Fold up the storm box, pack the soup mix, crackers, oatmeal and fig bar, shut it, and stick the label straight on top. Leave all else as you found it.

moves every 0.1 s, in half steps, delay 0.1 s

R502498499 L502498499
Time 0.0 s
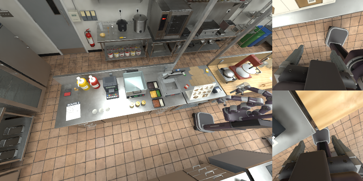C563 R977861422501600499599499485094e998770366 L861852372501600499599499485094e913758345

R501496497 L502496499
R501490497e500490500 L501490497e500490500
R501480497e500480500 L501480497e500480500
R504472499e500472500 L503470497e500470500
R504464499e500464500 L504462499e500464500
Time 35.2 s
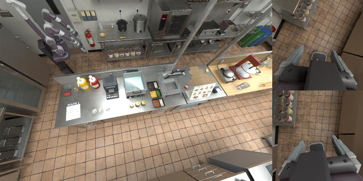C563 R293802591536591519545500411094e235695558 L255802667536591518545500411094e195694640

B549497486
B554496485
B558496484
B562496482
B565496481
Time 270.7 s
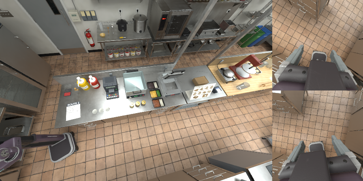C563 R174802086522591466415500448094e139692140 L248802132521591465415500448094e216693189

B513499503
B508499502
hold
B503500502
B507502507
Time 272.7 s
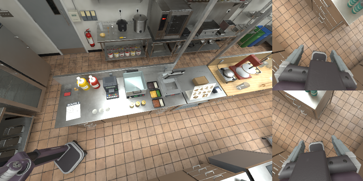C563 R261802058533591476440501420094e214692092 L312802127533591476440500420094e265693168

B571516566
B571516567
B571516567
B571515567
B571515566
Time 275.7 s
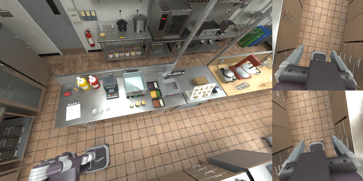C563 R448802123540591509520500402094e387692107 L430802208540591508520500402094e367693197

B528501500
B532501500
B535501501
B539502501
B542502500
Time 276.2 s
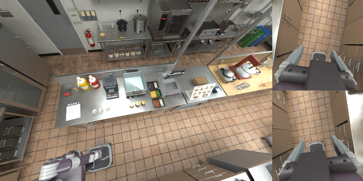C563 R463802127540591509521500402094e402692111 L445802211540591508520500402094e382693201

B544502500
B546501500
B549502500
B552502500
B555502500
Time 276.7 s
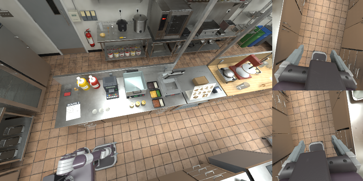C563 R486802132540591509521500402094e425692117 L468802217540591508520500402094e404693206

B557502501
B559502501
B562502500
B564502500
B566503500
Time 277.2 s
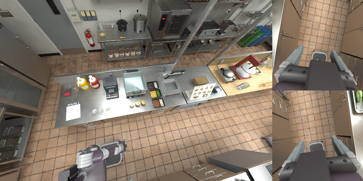C563 R515802140540591509521500402094e454692124 L497802224540591508520500402094e433693213

B566503500
B568503500
B570503501
B571503501
B572502500
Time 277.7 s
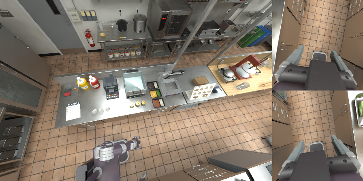C563 R549802149540591509521500402094e488692133 L531802233540591508521500402094e468693222

B574502500
B574503500
B575503501
B575503501
B574503500
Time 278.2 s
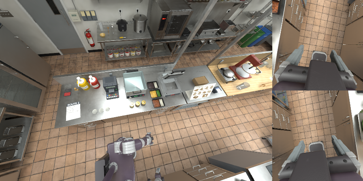C563 R583802157540591509521500402094e525692142 L564802241540591508521500402094e505693231

B576503500
B575503500
B576503501
B574503501
B574503500
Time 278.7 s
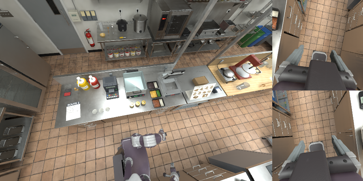C563 R625802168540591509521500402094e563692152 L606802252540591508521500402094e543693241

B573502500
B572502500
B572503501
B570503500
B569503500
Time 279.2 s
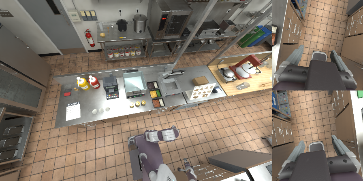C563 R662802177540591509521500402094e600692161 L643802262540591508521500402094e580693250

B567503500
B565503501
B563502501
B561502500
B560502500
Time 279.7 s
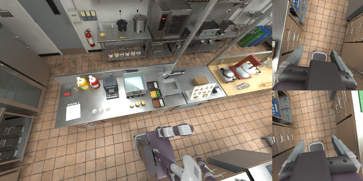C563 R696802186540591509521500402094e634692170 L677802271540591508521500402094e613693259

B558502500
B556502501
B553502500
B550502500
B547502500
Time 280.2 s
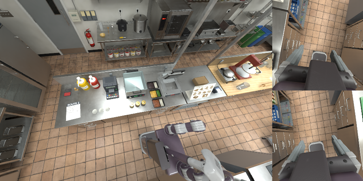C563 R725802194540591509522500402094e663692177 L706802278540591509521500402094e642693267

B545502501
B542501500
B538501500
B536501500
B533502500
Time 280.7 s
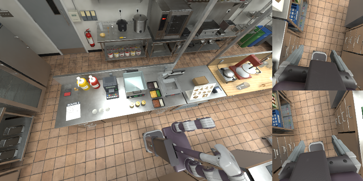C563 R747802199540591509522500402094e685692183 L728802284540591509521500402094e664693272

B529501500
B526501500
B523501500
B520501500
B516501500
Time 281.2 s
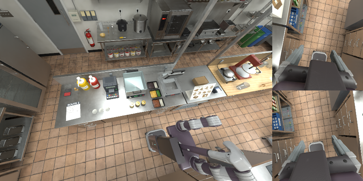C563 R761802203540591509522500402094e699692187 L742802287540591509521500402094e678693276

B512500500
B509500500
B506500501
hold
hold
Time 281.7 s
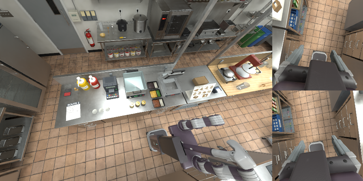C563 R767802205540591509522500402094e705692188 L748802289540591509521500402094e684693277

hold
hold
hold
hold
B502500500
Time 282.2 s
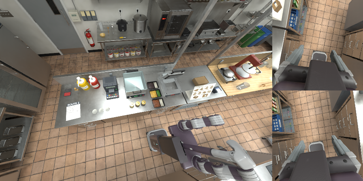C563 R767802205540591509522500402094e706692188 L748802289540591509521500402094e685693277

B507502500
B513504500
B520506500
B527507500
B534509499
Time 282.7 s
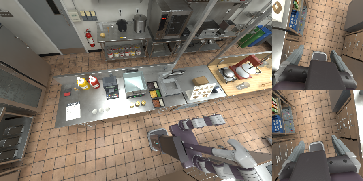C563 R770802207540591509522501402094e710692191 L751801291540591509521500402094e689693280

B540510499
B546512500
B551513500
B556514499
B560516499
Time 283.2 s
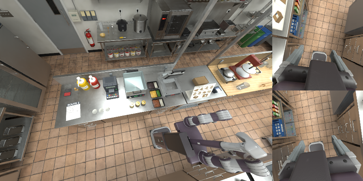C563 R791802217540591509522500402094e730692201 L772802301540591509521500402094e709693290

B564517499
B566517500
B568518500
B570518499
B571518499
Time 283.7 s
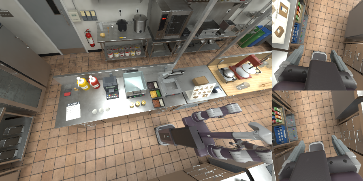C563 R822802232540591509521500402094e761692216 L803802317540591509521500402094e740693305

B572519499
B572519499
B570518499
B567518500
B566518500
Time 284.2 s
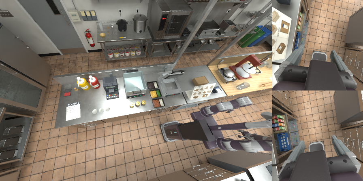C563 R857802249540591509521500402094e795692233 L838802334540591508521500402094e774693322

B563516499
B558515499
B554514499
B550513500
B544512500
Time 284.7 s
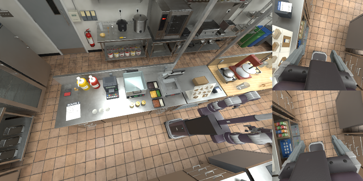C563 R886802264540591509521500402094e824692248 L868802348540591508520500402094e803693337

B538510500
B532508499
B526506499
B519505500
B512503500
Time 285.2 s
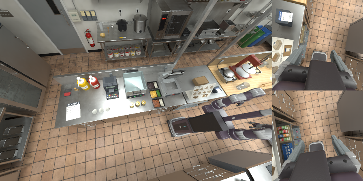C563 R903802272540591509521500402094e841692256 L885802357540591508520500402094e821693346

B505502500
B506503500
B513507500
B524512500
B534517500
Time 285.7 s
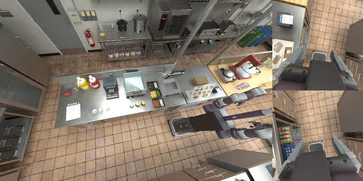C563 R907801274540591509521501402094e847692259 L889801359540591508520500402094e826693349

B543522500
B550525500
B556528500
B560530500
B562531500
